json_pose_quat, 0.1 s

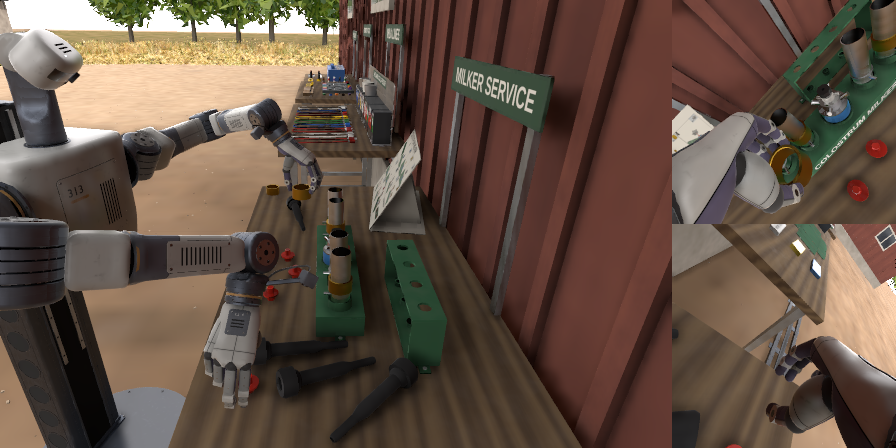R 540 -217 100, -11 -2 -99, 19 -98 0, 36, tips 15 21 125, 24 72 126, 6 72 125, -10 40 66, -22 39 59. L 456 390 222, 0 0 -100, -100 1 0, 47, tips 16 -17 124, 21 -79 126, 4 -79 126, -13 -72 122, -27 -74 109. Base. Camera 797 -680 641, -20 88 -43, 97 22 1
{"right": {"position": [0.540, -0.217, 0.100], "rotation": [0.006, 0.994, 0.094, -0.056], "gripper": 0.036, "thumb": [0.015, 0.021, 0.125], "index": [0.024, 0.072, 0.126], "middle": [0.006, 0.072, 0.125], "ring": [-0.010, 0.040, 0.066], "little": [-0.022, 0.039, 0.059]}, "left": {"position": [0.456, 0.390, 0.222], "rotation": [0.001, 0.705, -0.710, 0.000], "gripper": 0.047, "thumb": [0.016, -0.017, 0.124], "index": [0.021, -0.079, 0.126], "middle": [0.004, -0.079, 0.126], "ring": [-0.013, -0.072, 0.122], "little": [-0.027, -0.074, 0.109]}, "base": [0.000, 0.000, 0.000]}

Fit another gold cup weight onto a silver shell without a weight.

{"right": {"rotation": [0.005, 0.994, 0.094, -0.056], "thumb": [0.015, 0.021, 0.124], "little": [-0.021, 0.039, 0.059]}, "left": {"position": [0.489, 0.345, 0.232], "rotation": [0.000, 0.704, -0.710, 0.000], "gripper": 0.032, "thumb": [0.017, -0.045, 0.117], "index": [0.020, -0.062, 0.123], "middle": [0.004, -0.067, 0.123], "little": [-0.027, -0.073, 0.109]}}
